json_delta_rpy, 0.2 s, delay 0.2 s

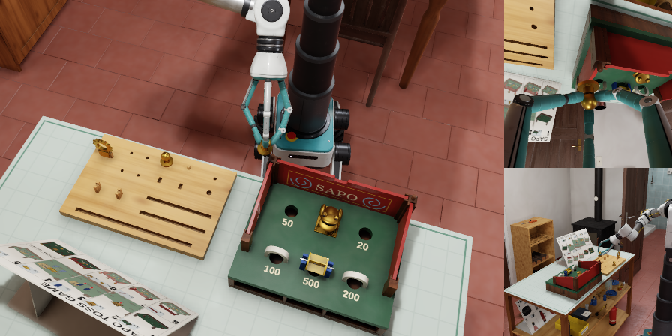R 556 -153 246, 68 2 -73, 35 87 35, 18, tips 0 -13 197, 13 9 198, -14 10 199. Base. Camera 1247 -155 1241, -53 -2 -85, -7 100 2

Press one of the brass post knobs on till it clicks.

{"arm": {"position": {"x": 10.8, "y": 46.0, "z": 3.4}, "rotation": {"roll": 0.1, "pitch": -0.2, "yaw": 0.0}, "grip": 0.32, "index": {"index_x": -1.2, "index_y": 0.2, "index_z": -1.0}, "middle": {"middle_x": 1.0, "middle_y": 0.5, "middle_z": -1.1}}}
